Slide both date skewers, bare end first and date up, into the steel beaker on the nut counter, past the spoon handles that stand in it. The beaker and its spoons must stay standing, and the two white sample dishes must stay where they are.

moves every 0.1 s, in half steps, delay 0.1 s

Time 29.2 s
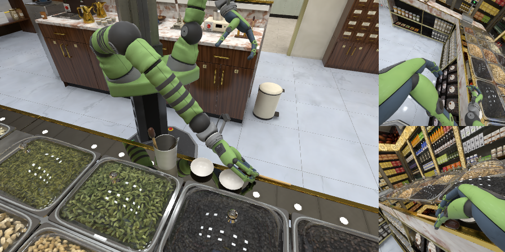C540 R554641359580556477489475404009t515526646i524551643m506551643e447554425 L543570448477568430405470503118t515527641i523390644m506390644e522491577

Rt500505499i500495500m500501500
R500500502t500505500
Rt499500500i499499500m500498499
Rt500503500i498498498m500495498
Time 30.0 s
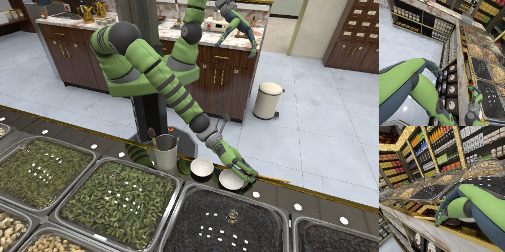C540 R554641359580556477489475404001t515532646i523545643m506550644e447555425 L543570448477568430405470503118t515527641i523390644m506390644e522491577

R485432505496496507500t500505500
R470410506494492517500
R453398508492486527500
R444400512490482535500t500506500m500496499
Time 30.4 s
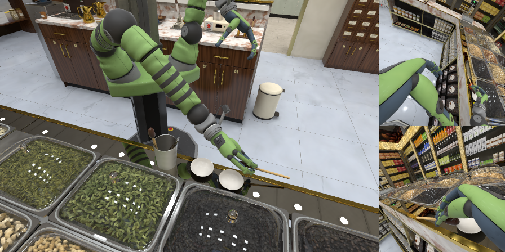C540 R551630359577560478494473404000t515532646i522544643m506549644e445546427 L543570448477568430405470503118t515527641i523390644m506390644e522491577

R439404515489480539500
R437408515489480541500i499497499
R439408517489480541500t500507500
R441412517487480540500
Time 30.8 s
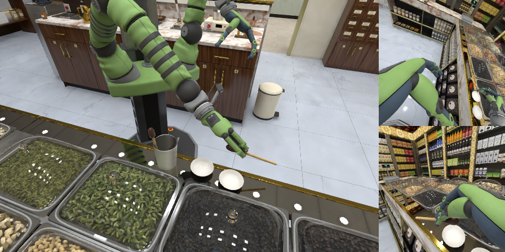C540 R540614362563575482512467406000t515532647i522544643m506550644e438527436 L542570448477568430405470503118t515527641i523390644m506390644e522491577

R444414520487480540500
R447418519489480541500
R446422521489480541500
R446426523489480541500
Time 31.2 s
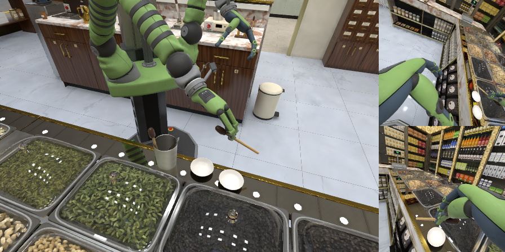C540 R529600365546587482532466412000t515532647i522544643m506550644e434512449 L542570448477568430405470503118t515527641i523390644m506390644e522491577

R445430525487480540500
R447432525489480541500
R447438525489480541500
R445442527489480541500
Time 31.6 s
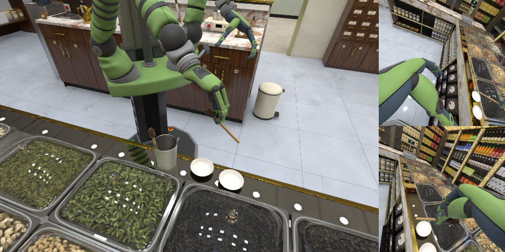C540 R519589369526595480550469419000t515532647i522544643m506550644e436504465 L542570448477568430405470503118t515527641i523390644m506390644e522491577

R442450528487480540500
R440458530487480540500
R436468531489480541500
R432478530489480541500
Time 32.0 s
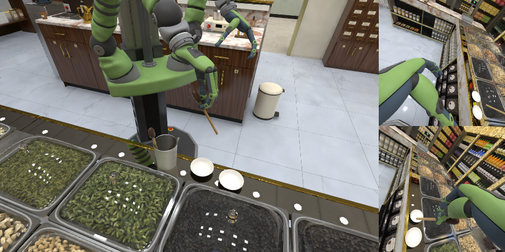C540 R508580373505597475566478429000t515532647i522544643m506550645e436499477 L543570448477568430405470503118t515527641i523390644m506390644e522491576

R426488530489480541500
R421494532487480540500
R419500533489482541500
R421504534489482541500
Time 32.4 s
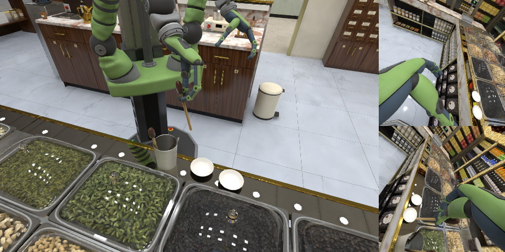C540 R494578378486593467578490439000t515532647i522544643m506550645e433496484 L543570448477568430405470503118t515527641i523390644m506390644e522491576

R430514529489482539500
R444522522490482535500
R463530510492486527500
R481530502496492520500
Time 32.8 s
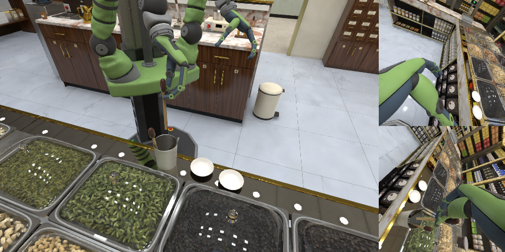C540 R482581382470586459585505448000t515532647i522544643m506550645e431493491 L542570448477568430405470503118t515527641i523390644m506390644e522491576

R492522498498496510500
hold
hold
hold
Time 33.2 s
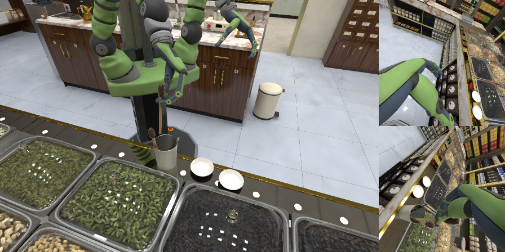C540 R480584382465583457586510450000t515532647i522544643m506550645e433494492 L543570448477568430405470503118t515527641i523390644m506390644e522491576

hold
hold
hold
R495504503499500496500
R493514503498500489500
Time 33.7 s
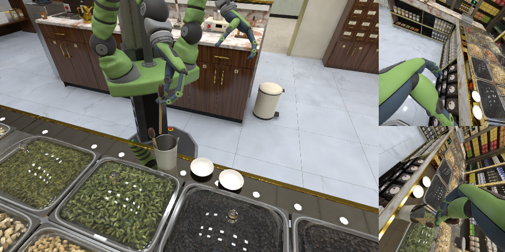C540 R480584382465583457586510450000t515532647i522544643m506550645e433494492 L543570448477568430405470503118t515527641i523390644m506390644e522491576

R489532502499500485500
R489552502499500485500
R492570500498500489500
R496580501
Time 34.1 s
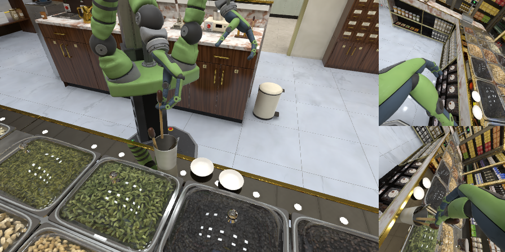C540 R479591382472585456587503450000t515532647i522544643m506550645e431494489 L542570448477568430405470503118t515527641i523390644m506390644e522491576

R498582500
R500578502
R498564502
R498548502
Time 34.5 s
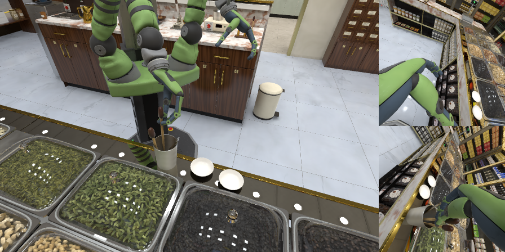C540 R479604381473585456587501450000t515532647i522544643m506550645e435497483 L543570448477568430405470502118t515527641i523390644m506390644e522491576

R498534500
R498528500t500505499i500498499m500497498
R500518500t500502500i500499500m500499500
Rt500499500i500501500m500501500
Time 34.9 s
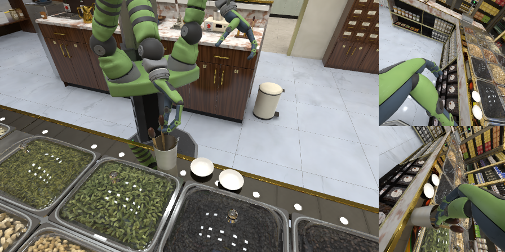C540 R479611381473585455587501450000t515532647i522544643m506550644e438499480 L542570448477568430405470503118t515527641i523390644m506390644e522491576

Ri500502500m500501500
Rt500498501i500502500m500502500
Rt500498501i500503500m500502500
Rt500493500i500508500m500507499
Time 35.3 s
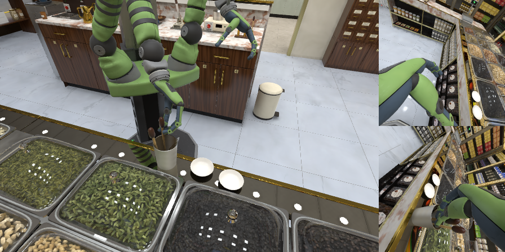C540 R479613381473585456587501450004t515530647i523546643m506552645e439499479 L543570448477568430405470503118t515527641i523390644m506390644e522491576

Rt500491499i500513500m500509499
Rt500493499
Rt500497500i501507501m500503500
hold
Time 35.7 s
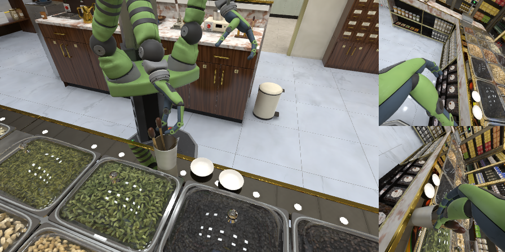C540 R479613381473585456587501450023t515522647i523559643m506561644e439499479 L543570448477568430405470503118t515527641i523390644m506390644e522491576

hold
hold
hold
hold
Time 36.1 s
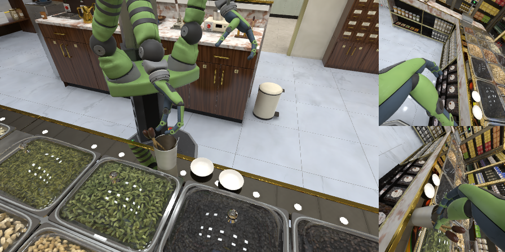C540 R479613381473585456587501450024t515521647i523560644m506561644e439499479 L543570448477568430405470503118t515527641i523390644m506390644e522491576

hold
R505490507t500498500i500502500m500502500
R513478517t500497500i500504500m500503500
R528460531t500496500i500504500m500504500
R537448543
